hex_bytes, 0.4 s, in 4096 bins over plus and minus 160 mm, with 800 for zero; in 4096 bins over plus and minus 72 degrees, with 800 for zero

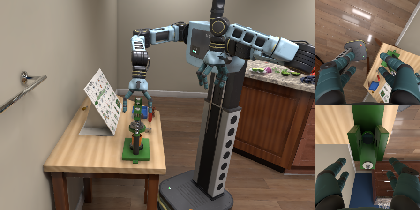R -59 438 980, 1 94 -34, 100 0 5, 95, tips 19 -55 132, 19 56 132, -19 55 132, -19 -55 132. L 236 290 945, 1 100 0, -93 1 -37, 54, tips 18 35 131, 19 -35 131, -19 -36 131, -19 35 131. Base. Camera 1455, 2 39 92, 100 -6 0

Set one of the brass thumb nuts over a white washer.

BC77EF5867D784879B7228008C78008007397FC8007567FF8008BB7FC7F88037FF800800800845800800800800800800800800800800800800800800800
